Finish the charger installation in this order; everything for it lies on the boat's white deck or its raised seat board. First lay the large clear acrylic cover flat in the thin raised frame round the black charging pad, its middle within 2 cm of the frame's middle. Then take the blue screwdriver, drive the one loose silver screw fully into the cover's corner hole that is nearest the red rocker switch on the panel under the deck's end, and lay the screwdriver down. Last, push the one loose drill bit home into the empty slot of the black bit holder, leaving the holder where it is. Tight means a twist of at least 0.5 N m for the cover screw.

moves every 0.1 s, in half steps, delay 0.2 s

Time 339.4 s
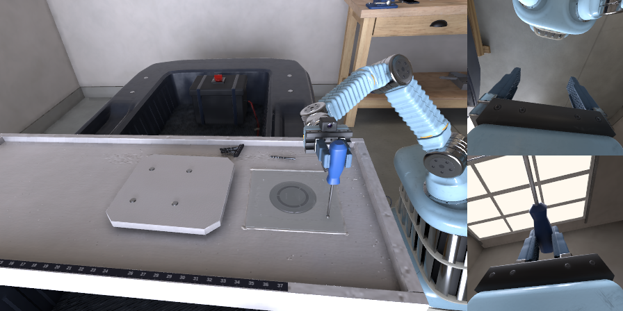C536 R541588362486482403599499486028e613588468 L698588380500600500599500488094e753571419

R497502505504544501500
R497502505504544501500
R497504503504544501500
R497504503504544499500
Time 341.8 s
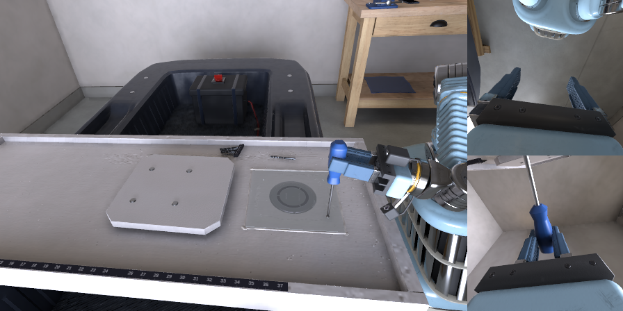C536 R539589366407483531468499405029e627583416 L698588380500600500599500488094e753571419

R503518503501532496500
R503518503501522494500
hold
hold
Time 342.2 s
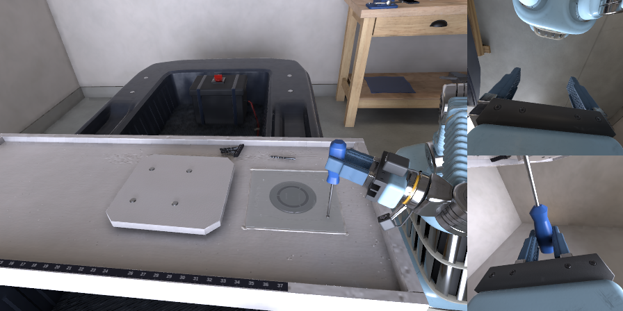C536 R539589367416483552447499415029e626589405 L698588380500600500599500488094e753571419

R502512499503494497500
R503508495505484497500
R501504496502472499500
R500500498500464498500
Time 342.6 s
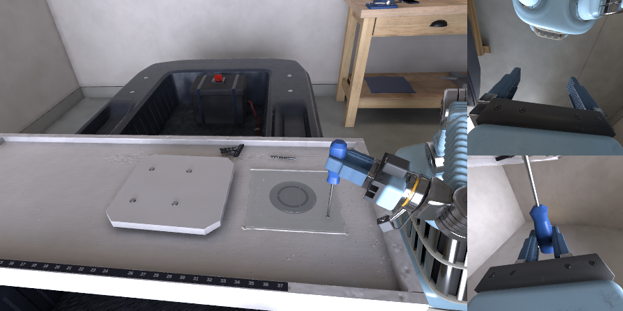C536 R539589367415482550449499414029e626587408 L698588380500600500599500488094e753571419

R500500500500458498500
R500500498502458499500
R500500498500456498500
R500500498500456498500
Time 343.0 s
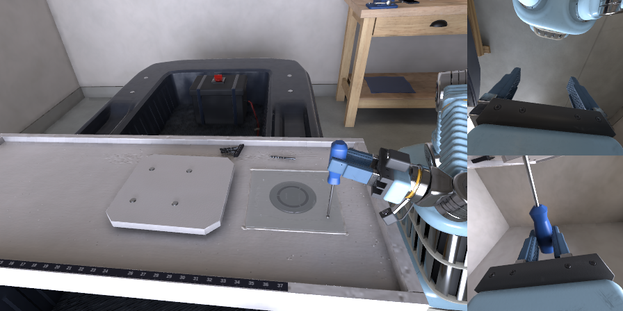C536 R539589365405481526473499404029e628580423 L698588380500600500599500488094e753571419

R502500499502456499500
R502500499502454499500
R500500498502454499500
R500500498502456499500
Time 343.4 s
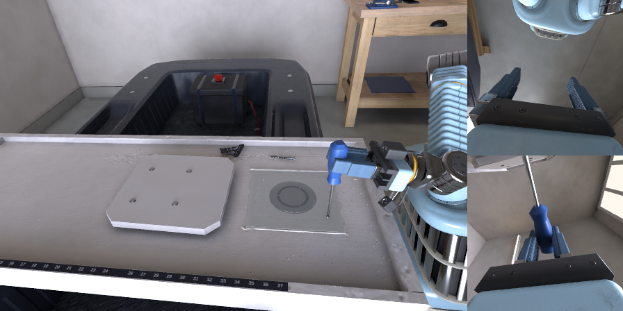C536 R539589364402481496504499400029e629576438 L698588380500600500599500488094e753571419

R502500499502456499500
R502500499502456499500
R502500499502456499500
R502500499502456499500
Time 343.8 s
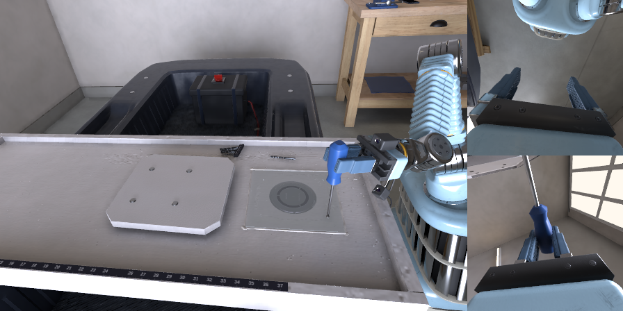C536 R539589363408482465535499406029e631575452 L698588380500600500599500488094e753571419

R502500499502456499500
R502500499502454499500
R504500499502454500500
R504498501500454500500
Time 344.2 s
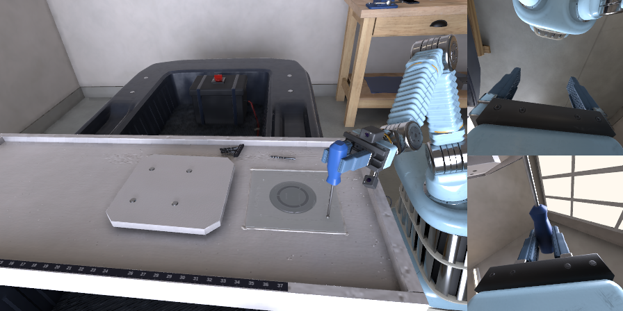C536 R539589362423482439562500422029e631576460 L698588380500600500599500488094e753571419

R504498501500456500500e471518524
R504498499502456500500
R507498498502456500500
R504500499502456500500
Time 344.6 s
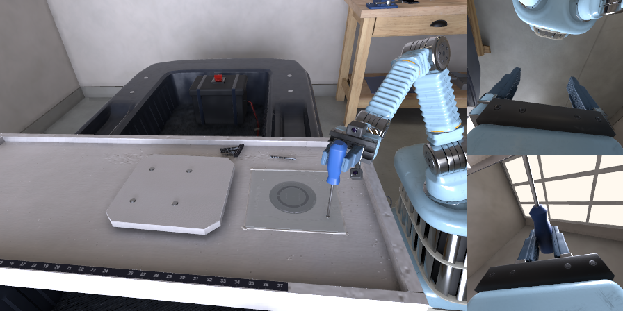C536 R540589362446482418584499445029e626579464 L698588380500600500599500488094e753571419

R504500499502460500500
R506498500501464502500e518480356
R509496498501466502500
R509496498501462502500
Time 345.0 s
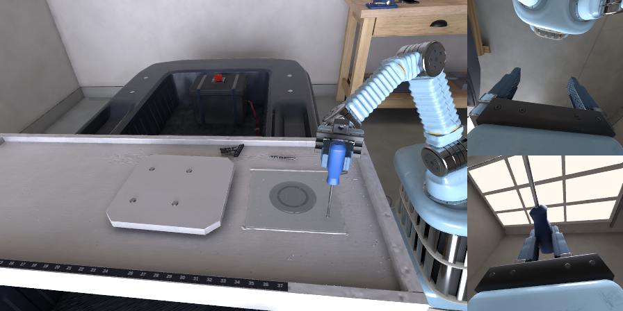C536 R540589361472482406596498472029e625577449 L698588380500600500599500488094e753571419

R506498500500460502500
R504498501498464501500
R504496501498472501500
R504498501498484501500
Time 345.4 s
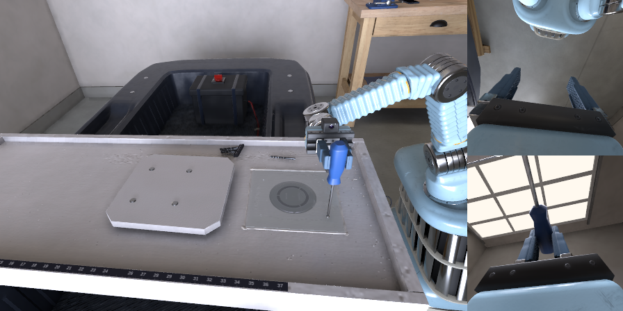C536 R541589361497483402600499497029e620583425 L698588380500600500599500488094e754571419

hold
R502498500500498502500
hold
hold
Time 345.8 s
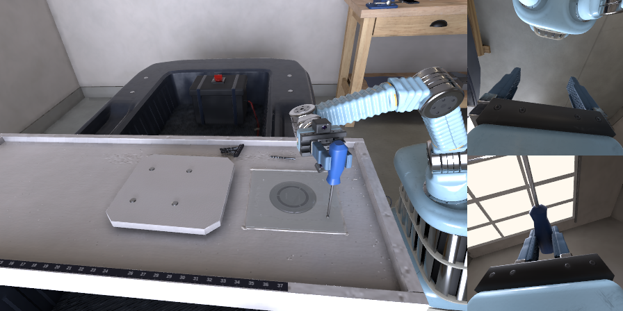C536 R542589361507482402600499507029e616586423 L698588380500600500599500488094e754571419

R502498500500502502500
R500500500500510502500
R498504501502518500500
R498504501502528500500e542466529
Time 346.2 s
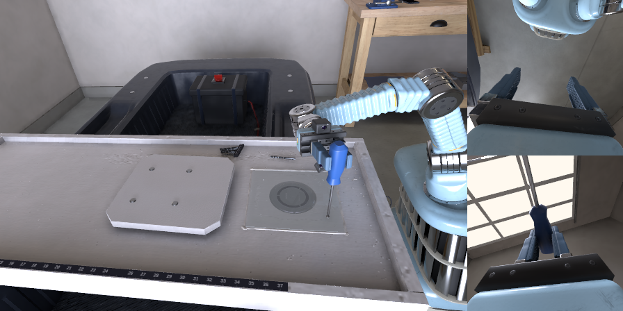C536 R542589361507483402600499507029e617585423 L698588380500600500599500488094e754571419

R498506501504536501500
R497506503504536501500
R496504507502530499500e522476609
R492506506502528499500e487500658
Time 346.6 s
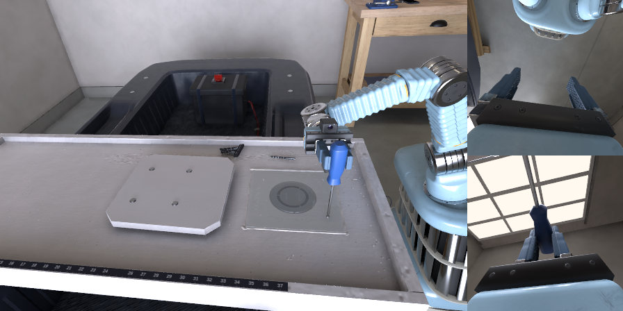C536 R541589361487483402599500487029e626578433 L698588380500600500599500488094e753571419

R490508506502530499500e468524675
R492508506502536499500e479526633
R494508507504542499500
R497508505504546499500
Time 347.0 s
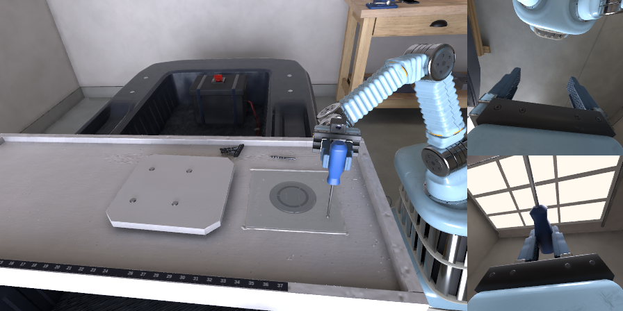C536 R540589361469482407595500468029e623580462 L698588380500600500599500488094e753571419

R497508505504544499500
R495510505504544499500
R495510505504546499500
R495510505504546499500
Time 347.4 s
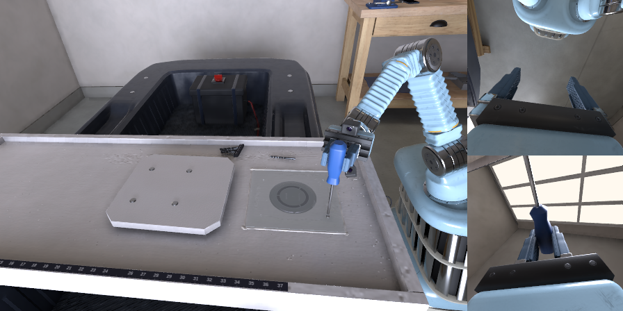C536 R540589362444482419582500443029e627578464 L698588380500600500599500488094e753571419

R494510507502546499500
R496510507502546499500
R496510507502546499500
R496510507502546499500
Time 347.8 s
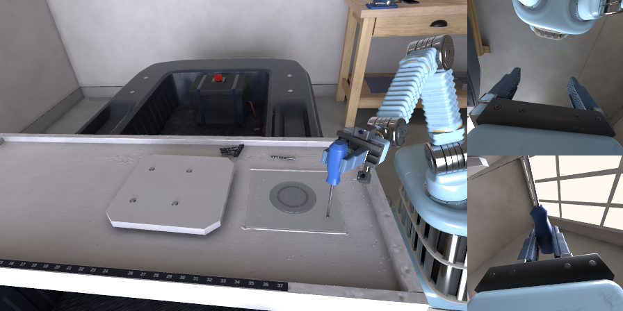C536 R539589363423483439562500422029e631576458 L698588380500600500599500488094e753571419

R496510507502546499500
R498508508502546500500
R498508508502546500500
R500508508502546500500
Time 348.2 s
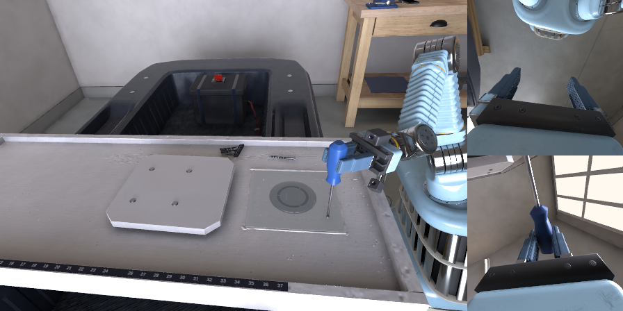C536 R539589363408483464537500407029e630575450 L698588380500600500599500488094e753571419

R500508508502546499500
R500508508502546499500
R502508509502548499500
R502508509502548499500
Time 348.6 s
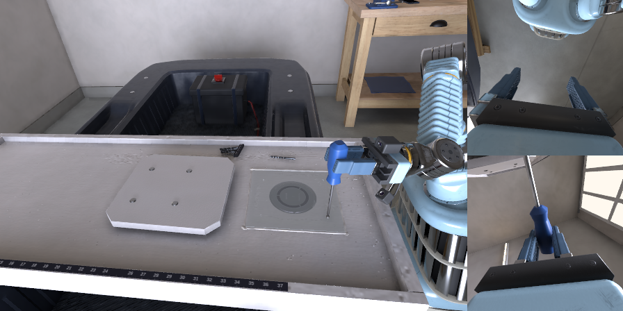C536 R539589364402483491509500400029e629576437 L698588380500600500599500488094e753571419

R504508507502546499500
R504508507502546499500
R504508507502546499500
R504508507502546499500
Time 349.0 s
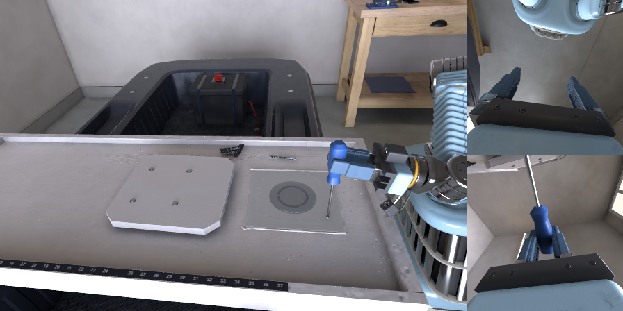C536 R539590365404483521479500402029e628580422 L698588380500600500599500488094e753571419

R504508507502542499500
R504508507502536499500
R503508505502528499500
hold
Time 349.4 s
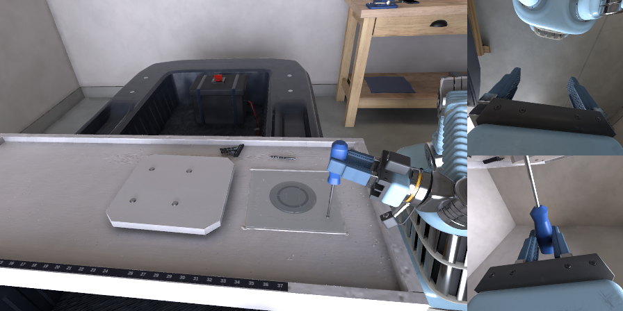C536 R539590366413483547453499412029e626587408 L698588380500600500599500488094e753571419

hold
R501508504
hold
hold
